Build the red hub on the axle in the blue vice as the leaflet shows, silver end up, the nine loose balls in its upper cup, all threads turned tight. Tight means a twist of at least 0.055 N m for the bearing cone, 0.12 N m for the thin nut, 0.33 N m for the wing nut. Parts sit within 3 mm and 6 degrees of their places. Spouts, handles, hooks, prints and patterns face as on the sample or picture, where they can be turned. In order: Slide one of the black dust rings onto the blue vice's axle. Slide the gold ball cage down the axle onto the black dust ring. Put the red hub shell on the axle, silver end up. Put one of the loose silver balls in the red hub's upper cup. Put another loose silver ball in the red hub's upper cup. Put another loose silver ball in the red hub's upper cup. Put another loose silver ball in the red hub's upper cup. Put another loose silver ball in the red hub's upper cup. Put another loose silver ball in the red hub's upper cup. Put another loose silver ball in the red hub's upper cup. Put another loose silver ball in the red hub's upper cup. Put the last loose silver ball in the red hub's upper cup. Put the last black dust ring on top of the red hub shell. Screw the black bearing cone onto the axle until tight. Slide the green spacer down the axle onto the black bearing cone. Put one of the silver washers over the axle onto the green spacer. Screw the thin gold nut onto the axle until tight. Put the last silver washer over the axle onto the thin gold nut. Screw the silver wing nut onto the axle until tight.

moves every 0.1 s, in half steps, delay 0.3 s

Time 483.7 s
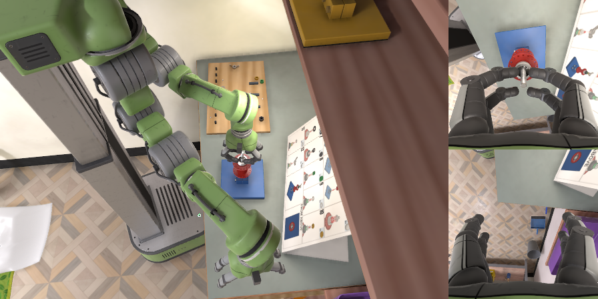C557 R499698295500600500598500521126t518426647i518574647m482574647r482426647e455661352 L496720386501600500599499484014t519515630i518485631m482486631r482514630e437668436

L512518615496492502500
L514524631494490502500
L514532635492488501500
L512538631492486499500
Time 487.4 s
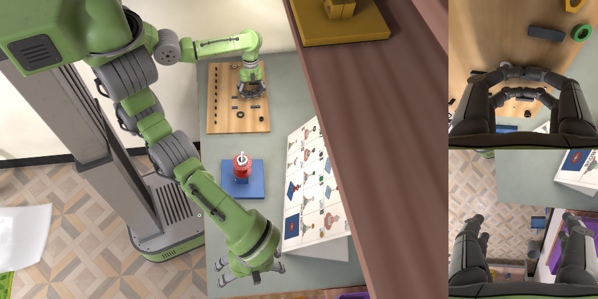C557 R499698295500600500598500521126t518426647i518574647m482574647r482426647e455661352 L508759483504598480599500516000t519509631i518492631m482494631r482507630e430689481

L484416395506488502500
L484418391508486503500
L484422387506486502500
L484426385506486504500
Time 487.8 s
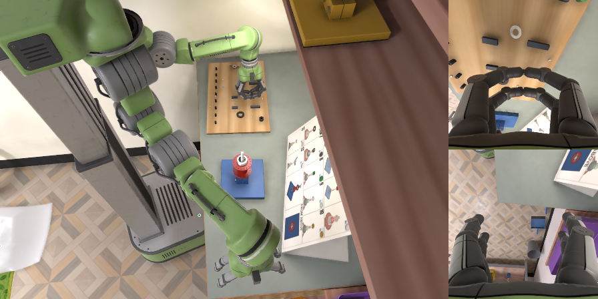C557 R499698295500600500598500521126t518426647i518574647m482574647r482426647e455661352 L506746471504598482598499520000t519508631i518492631m482494631r482507630e427687476

L483430382508484505500
L483436380508484505500
L483442376506484504500
L481450372506484504500
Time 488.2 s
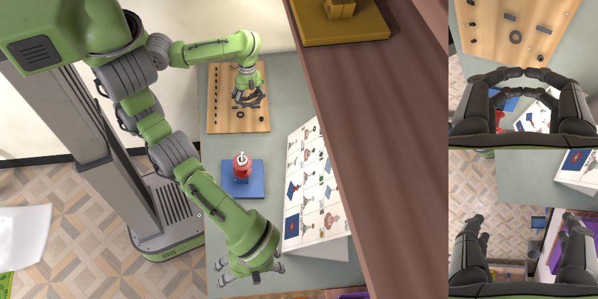C557 R499698295500600500598500521126t518426647i518574647m482574647r482426647e455661352 L504730447505599488595499530000t519508631i518492631m482494631r482507630e426682467

L482458368506486504500
L482470368506488504500
L481482370506488502500
L482492386504490502500
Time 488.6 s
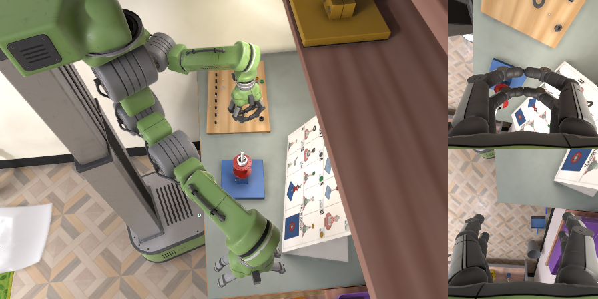C557 R499698295500600500598500521126t518426647i518574647m482574647r482426647e455661352 L500717421503600495591500541000t519508631i518492631m482494631r482507630e431673456

L486498413500494500500
L492502449498496500500
hold
L496498500
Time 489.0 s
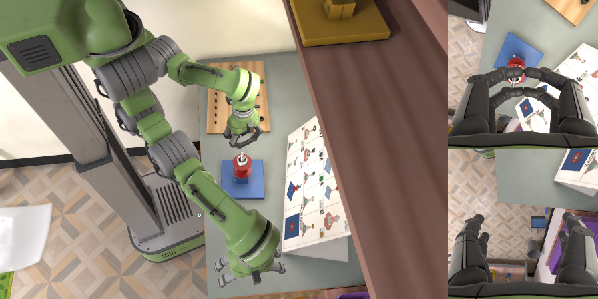C557 R499698295500600500598500521126t518426647i518574647m482574647r482426647e455661353 L497713393500600500587500549000t519508631i518492631m482494631r482507630e436663440

hold
hold
L498520500500504500500
L498542500500508500500
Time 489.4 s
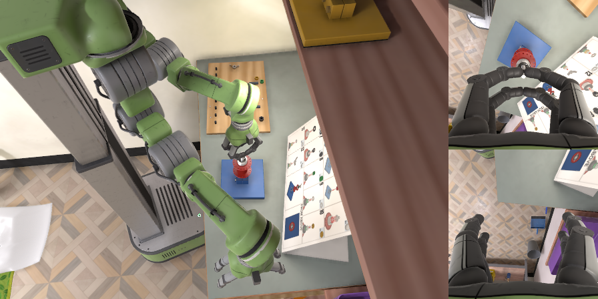C557 R499698295500600500598500521126t518426647i518574647m482574647r482426647e455661353 L496713387500600500586500550000t519508631i518492631m482494631r482507630e437662436

L500554500
L500552498500504498500
L500538494
L501522492i500503498m500502499
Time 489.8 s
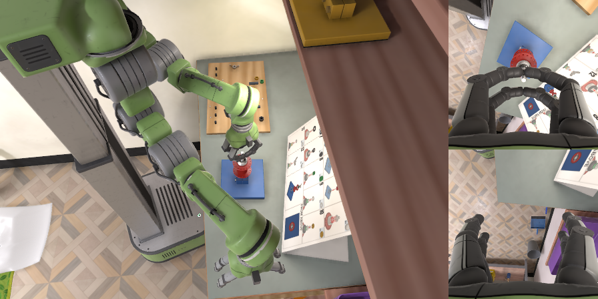C557 R499698295500600500598500521126t518426647i518574647m482574647r482426647e455661352 L496718386500600500588500548000t519508631i518492631m482494631r482507630e437664436

L500508494t500499500i500501500m500501500r500499500
Lt500501500i500499500m500499500r500501500
Lt500502500i500498500
Lt500503500i500497500m500498500r500502500
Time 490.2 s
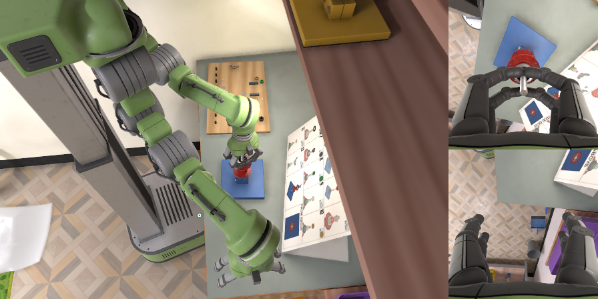C557 R499698295500600500598500521126t518426647i518574647m482574647r482426647e455661353 L497727385500600500589500546000t519508631i518492631m482494631r482507630e438667435

Lt500506500i500493500m500493500r500506500
Lm500493500r500506500
Lt500503499i500496499
hold
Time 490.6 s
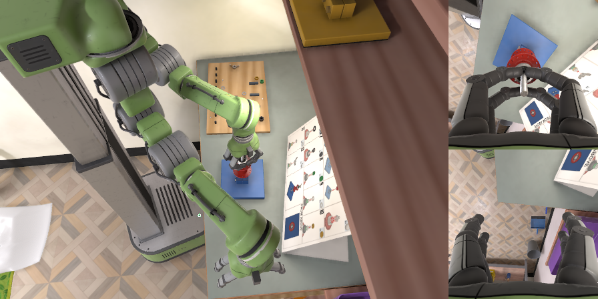C557 R499698295500600500598500521126t518426647i518574647m482574647r482426647e455661353 L497727385500600500589500546004t519510631i518491632m482493631r482508631e438667435

hold
hold
hold
Re502498498 L493476510e500502502
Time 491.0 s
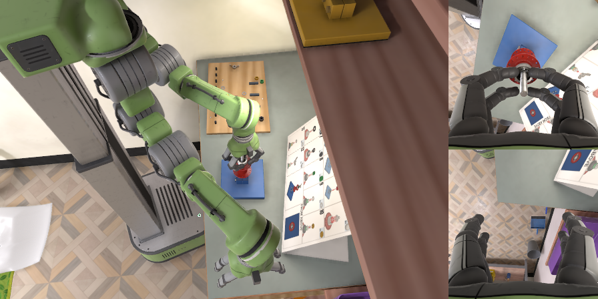C557 R499698295500600500598500521126t518426647i518574647m482574647r482426647e455661353 L497727385500600500589500546013t519515630i518485631m482486631r482514631e438667435

L491452515
L495438516
L499442520
L509466547
L520490578
L530504608500498502500
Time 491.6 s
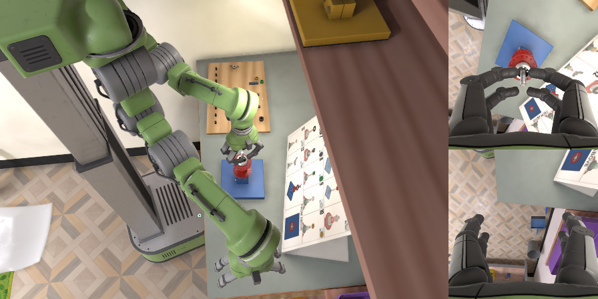C557 R499698295500600500598500521126t518426647i518574647m482574647r482426647e455661353 L497719387501600500589499546013t519515630i518485631m482486631r482514631e437666437

L535510623500496502500
L535522629502496500500
L533534627502496500500
L531546621502496500500
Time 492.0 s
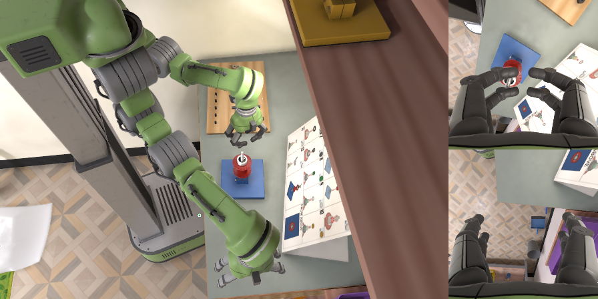C557 R499698295500600500598500521126t518426647i518574647m482574647r482426647e455661353 L501715402500600499588500547014t519515630i518485631m482486631r482514631e437666444

L532554615502494498500
L530562614500494498500
L530566612500496498500
L530572610502496498500
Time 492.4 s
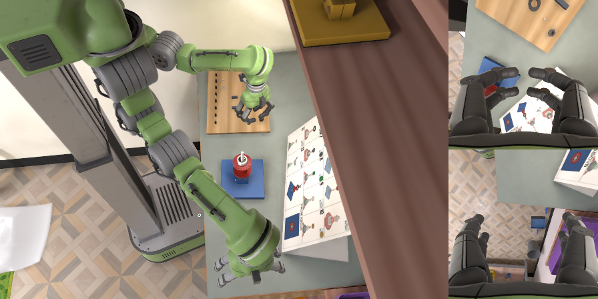C557 R499698295500600500598500521126t518426647i518574647m482574647r482426647e455661353 L508722429500600500587501549014t519515630i518485631m482486631r482514631e437672456

L530574606502496498500
L528576604500496498500
L527572596500496498500
L520560578
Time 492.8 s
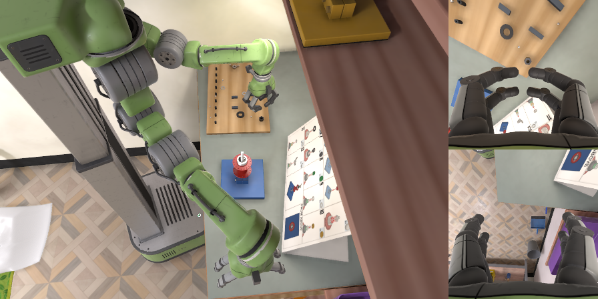C557 R499698295500600500598500521126t518426647i518574647m482574647r482426647e455661352 L515736453500600500585501553014t519515630i518485631m482486631r482514631e439678466

L514540553
L506520525
hold
L496498500
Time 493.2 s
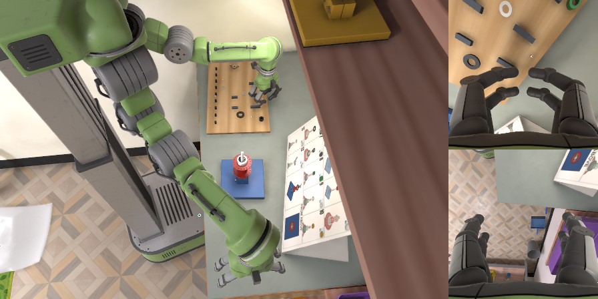C557 R499698295500600500598500521126t518426647i518574647m482574647r482426647e455661352 L521752473499600499584501555014t519515630i518485631m482486631r482514631e445680473

hold
L498502500500498500500
L500516500500488500500
L502528500500480500500t500497500i500503500m500503500r500497500
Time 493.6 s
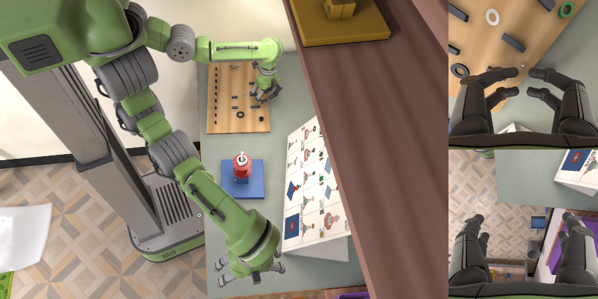C557 R499698295500600500598500521126t518426647i518574647m482574647r482426647e455661352 L522754476500600500584500555014t519515630i518485631m482486631r482514631e445680474

L500528502500484500500t500494500i500505500m500505500r500495500
L500520500i500505500m500505500
L498512500t500496500i500505500m500506500r500495500
Lt500497500i500505500m500506500r500495500
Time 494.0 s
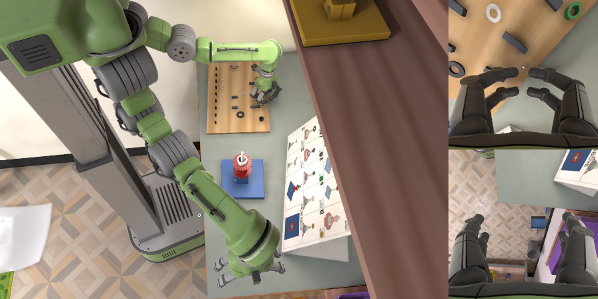C557 R499698295500600500598500521126t518426647i518574647m482574647r482426647e455661352 L522758476500600500579500561013t519514630i518486631m482486631r482514631e447680474

Lt500497500i500505500r500495500
Lt500501500i500501500m500501499r500498500
Lt500499498i500504497m500503497r500497497
hold
